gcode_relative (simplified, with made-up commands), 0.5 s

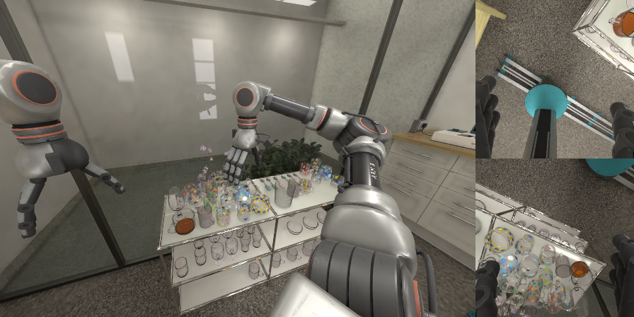R 406 -445 1094, 0 0 -100, 0 100 0, 126, tips 0 -75 145, 23 74 147, 0 74 147, -23 74 147. L 557 -44 1118, 0 0 -100, 0 -100 0, 126, tips 0 76 145, 23 -74 147, 0 -74 147, -23 -74 147. Base. Camera 111 -70 1356, 60 -68 -42, -75 -66 0

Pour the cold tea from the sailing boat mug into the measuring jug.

T1 G91 G1 X13.7 Y13.5 Z-11.2 A-1.9 B1.5 C4.2 S126.1
T1 M100 (thumb) 0.0 2.1 0.0
T1 M100 (index) 0.0 -1.1 0.0
T1 M100 (middle) 0.0 -1.2 0.0
T1 M100 (ring) 0.0 -1.2 0.0
M100 (base) -0.3 -0.3 0.0
